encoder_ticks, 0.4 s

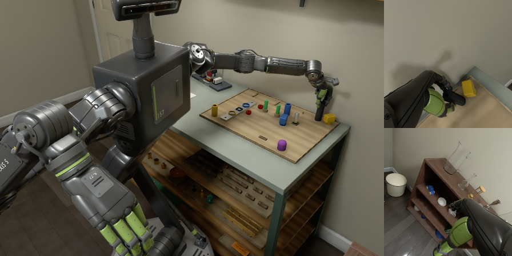R joints -34 75 79 119 90 -99 15, 316 -461 358, 0 0 -100, 100 0 0, 96, tips 15 -12 123, 21 106 124, 4 106 125, -13 107 122, -28 104 102. L joints 43 66 -37 56 42 -63 55, 479 703 96, 1 0 -100, -42 -91 0, 25, tips 15 -26 124, 23 -66 126, 6 -66 126, -10 -41 66, -22 -39 60. Torso joints 441. Base. Camera 605 -694 801, -43 71 -55, 86 51 -1
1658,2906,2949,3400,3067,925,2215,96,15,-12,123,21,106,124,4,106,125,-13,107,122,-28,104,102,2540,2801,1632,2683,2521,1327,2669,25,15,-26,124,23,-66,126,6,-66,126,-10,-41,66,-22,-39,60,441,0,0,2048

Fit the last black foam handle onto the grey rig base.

1658,2906,2948,3400,3067,925,2215,96,15,-12,123,21,106,124,4,106,125,-13,107,122,-28,104,102,2541,2801,1632,2683,2521,1327,2668,6,18,-54,115,21,-51,121,6,-52,120,-10,-41,63,-21,-39,57,441,0,0,2048
